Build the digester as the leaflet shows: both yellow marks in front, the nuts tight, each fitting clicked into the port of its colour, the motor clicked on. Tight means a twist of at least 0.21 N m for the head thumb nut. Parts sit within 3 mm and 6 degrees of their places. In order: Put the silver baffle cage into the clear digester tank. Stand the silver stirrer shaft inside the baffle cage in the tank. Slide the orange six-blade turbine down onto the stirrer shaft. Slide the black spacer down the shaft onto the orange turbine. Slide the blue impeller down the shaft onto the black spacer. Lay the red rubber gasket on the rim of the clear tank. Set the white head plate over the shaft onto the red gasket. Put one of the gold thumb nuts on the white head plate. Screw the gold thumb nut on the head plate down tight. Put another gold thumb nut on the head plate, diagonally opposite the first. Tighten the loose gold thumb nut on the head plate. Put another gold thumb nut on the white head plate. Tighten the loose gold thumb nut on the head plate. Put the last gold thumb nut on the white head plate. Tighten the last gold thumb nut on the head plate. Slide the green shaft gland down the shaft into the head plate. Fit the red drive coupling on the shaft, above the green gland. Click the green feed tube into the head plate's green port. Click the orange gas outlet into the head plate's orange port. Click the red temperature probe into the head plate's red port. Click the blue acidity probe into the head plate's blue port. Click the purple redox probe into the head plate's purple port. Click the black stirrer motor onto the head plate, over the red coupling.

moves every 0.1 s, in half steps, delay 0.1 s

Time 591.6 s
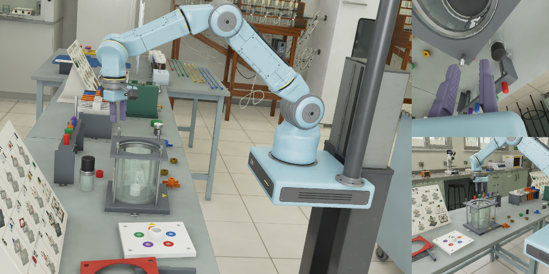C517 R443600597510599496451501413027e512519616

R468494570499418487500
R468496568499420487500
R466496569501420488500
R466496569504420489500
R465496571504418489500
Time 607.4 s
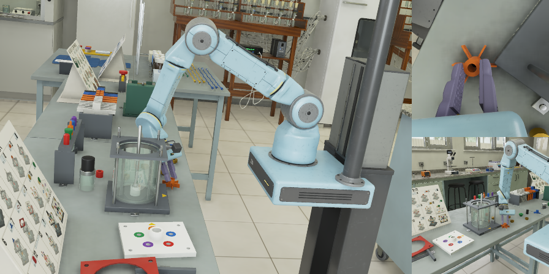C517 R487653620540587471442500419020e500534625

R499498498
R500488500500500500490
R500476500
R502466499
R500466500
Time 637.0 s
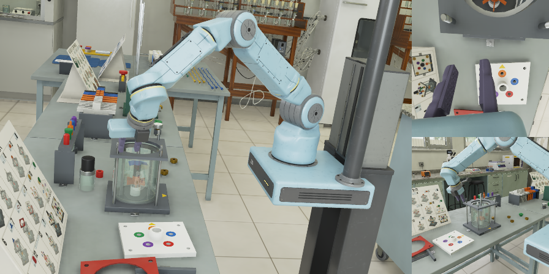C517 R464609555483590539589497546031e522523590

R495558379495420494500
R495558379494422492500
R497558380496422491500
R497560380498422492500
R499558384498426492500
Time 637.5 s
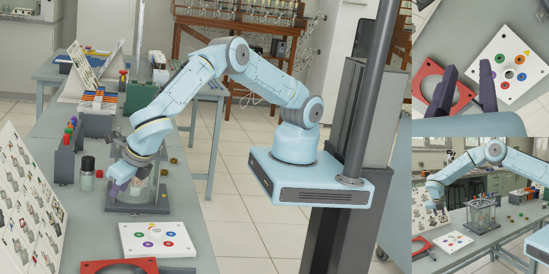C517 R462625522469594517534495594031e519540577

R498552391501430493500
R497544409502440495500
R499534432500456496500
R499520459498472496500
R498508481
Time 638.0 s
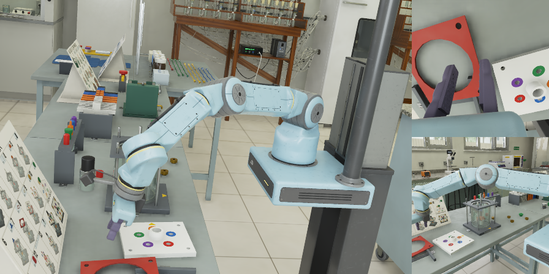C517 R462636498470595501480493598031e520566565

hold
hold
R511514504
R520530506
R527544510497500499500
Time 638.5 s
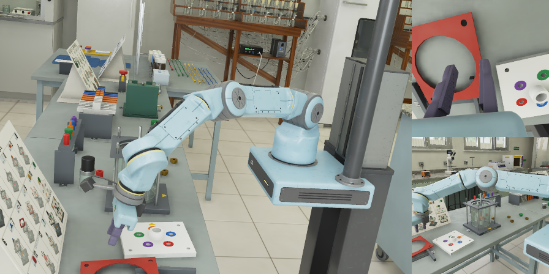C517 R463639497470595499477494597031e520569565

R529554511497500497500
R521552508
R510546502
R501534497
R497522495
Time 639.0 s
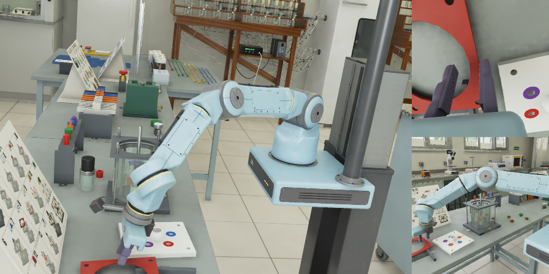C517 R468652499471596498477496597031e519569566

R497510495
hold
hold
R500500500500500500477
hold
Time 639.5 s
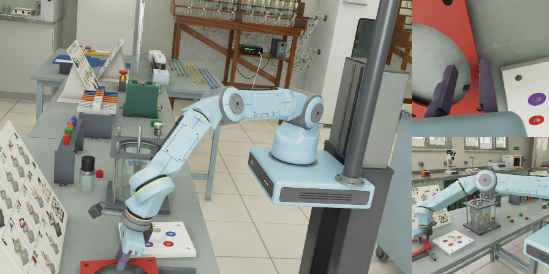C517 R468654498471596498477496597031e519572565

hold
hold
hold
hold
R500496500
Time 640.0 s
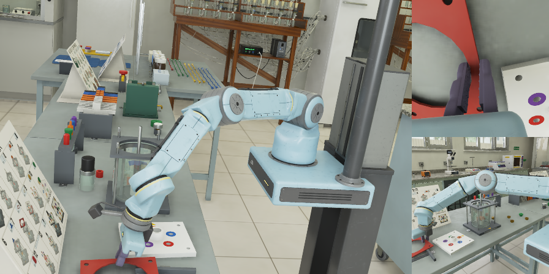C517 R468654498471596498478496597013e519572565

R499486498
R499474498
R499466498
R499466498
R499478498
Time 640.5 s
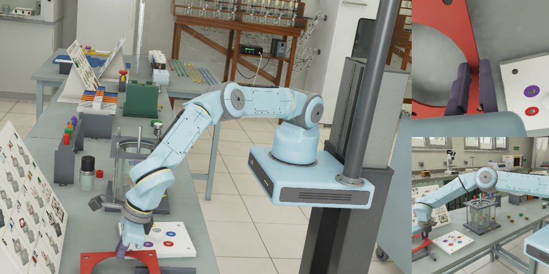C517 R467648498471596498477496597013e519569565

hold
hold
R501484513500506500500
R502464528498516501500
R503434549497530499500
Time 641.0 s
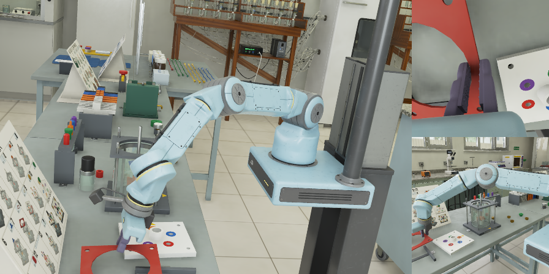C517 R468644499471596499481495598013e519566566

R508414569497540499500e495394546
R510400579498546501500e503386554
R512398583498550501500
R511396585498552501500
R512396587498552501500
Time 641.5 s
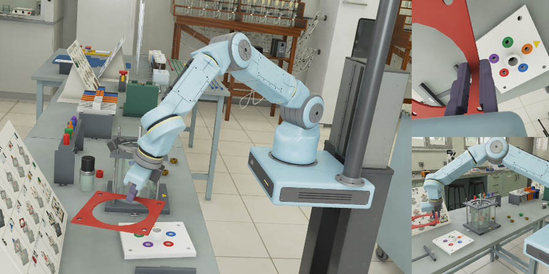C517 R470620519472596508521498598013e520538578

R513402593498552501500
R514408597498554501500
R516418605500554500500
R515430614501556502500
R517450622499558503500
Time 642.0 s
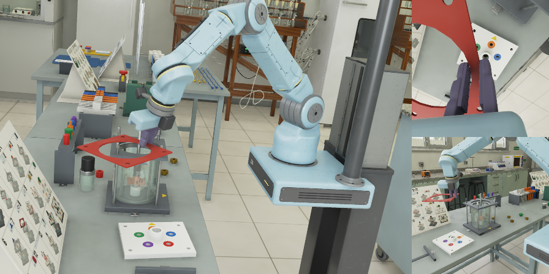C517 R474595545477595519565500576013e529514594

R518470628499558503500
R518496628500552500500
R520518628500550500500
R519540621501550502500
R517552602501544502500
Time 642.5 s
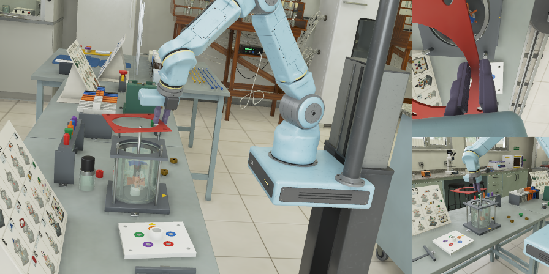C517 R480593580488595528594502534013e537500610

R510552564501530502500
R505542529501516502500
R502524508
hold
hold
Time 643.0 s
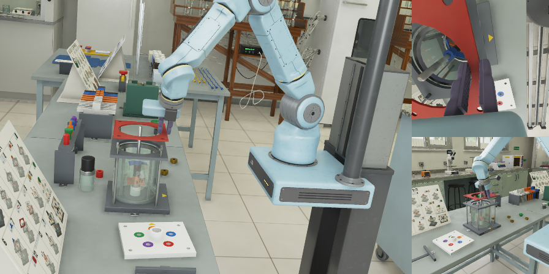C517 R482604592493595531599503515013e535500613

R499508498
R499518498
R500520500
R500518500
R500518500
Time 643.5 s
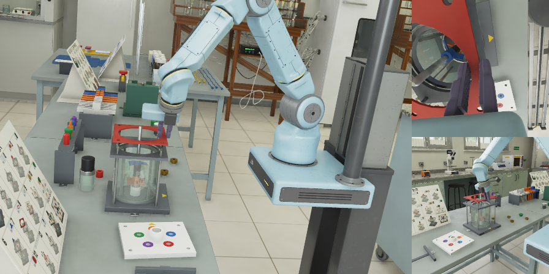C517 R482607592493595531599503515013e533502613

R500522500
R500526500
R498528501
R498524501
R500518500
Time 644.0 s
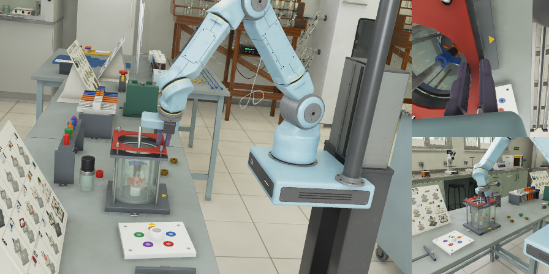C517 R482614592492595530599504515013e530504610

R500510500499500498500
hold
hold
R500502500
R500498500500500500510
R500498500500500500508
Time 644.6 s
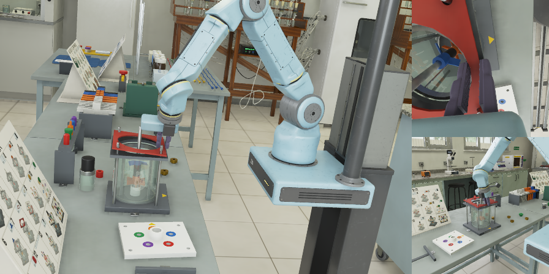C517 R482615592493595530599503515013e529505610

hold
hold
hold
R503498501
hold
hold
